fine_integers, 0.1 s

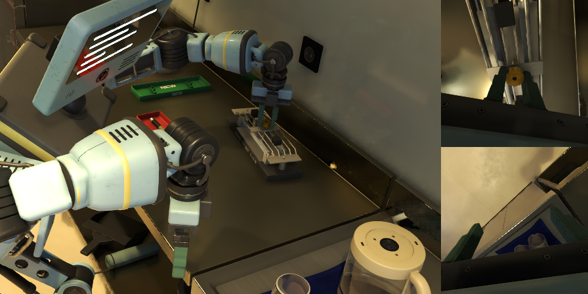R 424 -338 211, 0 0 -100, 0 100 0, 110. L 647 350 90, 0 0 -100, 100 -5 0, 25. Base. Camera 415 -1079 881, 6 85 -53, 99 -1 11
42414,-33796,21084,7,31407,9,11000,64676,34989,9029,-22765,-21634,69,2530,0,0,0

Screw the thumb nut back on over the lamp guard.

42432,-33784,21082,6,31409,8,11000,64677,34985,9029,-27253,-15599,56,1822,7,-6,-3
